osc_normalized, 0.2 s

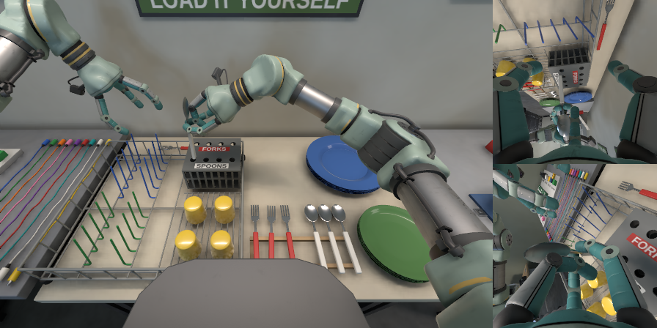R 555 153 1005, 1 86 -51, -4 -51 -86, 13, tips 0 24 108, 9 4 144, -9 3 144. L 597 288 1008, 8 -43 -90, 90 41 -11, 109, tips 0 63 147, 54 -31 147, -54 -31 147. Base. Head 0 46. Camera 108 2 1317, 69 0 -72, 0 -100 0

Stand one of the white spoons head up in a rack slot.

[0.009, 0.022, -0.005, 0.012, -0.005, 0.009, 1.00, 0.000, 0.000, 0.000, 0.000, 0.000, 0.000, 0.000, 0.000, 0.000, 0.000, 0.000, 0.000, 0.000, 0.000, 0.000, -0.54, 0.000, 0.000, 0.000, 0.000, 0.000, 0.000, 0.000, 0.000, 0.000, 0.000, 0.000, 0.000, 0.000, 0.000]
